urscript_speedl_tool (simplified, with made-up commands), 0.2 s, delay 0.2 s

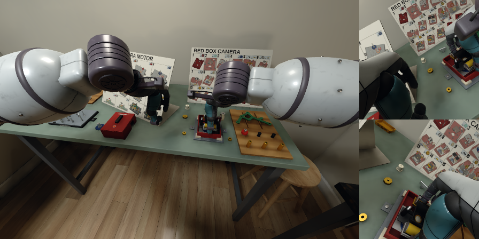R 127 363 437, 1 100 1, 15 -1 99, 55, tips 21 6 154, 22 110 155, 9 53 86. L -64 299 391, 11 99 2, -27 4 -96, 22, tips 24 -29 134, 25 -87 135, 9 -54 93. Base. Head 9 39. Camera 422, 0 63 78, 100 0 0

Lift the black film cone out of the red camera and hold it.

right: speedl(in_tool([0.000, 0.000, -0.010, 0.00, 0.00, 0.00]), a=5)
right: rq_move(168)
right: set_thumb([0.000, 0.000, 0.000])
right: set_index([0.000, 0.000, 0.000])
right: set_middle([0.000, 0.002, -0.007])
left: speedl(in_tool([0.000, 0.000, 0.000, 0.00, 0.00, 0.00]), a=5)
left: rq_move(210)
left: set_thumb([0.000, 0.000, 0.000])
left: set_index([0.000, 0.000, 0.000])
left: set_middle([0.000, 0.000, 0.000])
set_base([0.000, 0.000, 0.00])
set_head([0.00, 0.00])
